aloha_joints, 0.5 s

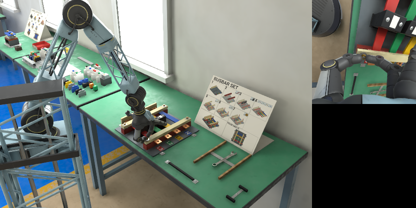R joints 87 24 -3 134 34 14 -69, 100 -497 74, 12 -16 -98, 59 -78 20, 7, tips 0 -17 158, 30 125 157, 0 14 160, -30 124 157. Torso joints 480. Base. Camera -1273 -256 1066, 85 -18 -49, -23 -97 -4
[1.510, 0.422, -0.050, 2.347, 0.600, 0.247, -1.204, 0.05, 0.000, -0.017, 0.158, 0.030, 0.125, 0.157, 0.000, 0.014, 0.160, -0.030, 0.124, 0.157, 0.480, 0.000, 0.000, 0.000]

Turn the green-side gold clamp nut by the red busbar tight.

[1.516, 0.422, -0.045, 2.349, 0.606, 0.242, -1.198, 0.00, 0.000, -0.012, 0.155, 0.030, 0.118, 0.163, 0.000, 0.004, 0.155, -0.030, 0.117, 0.164, 0.480, 0.000, 0.000, 0.000]
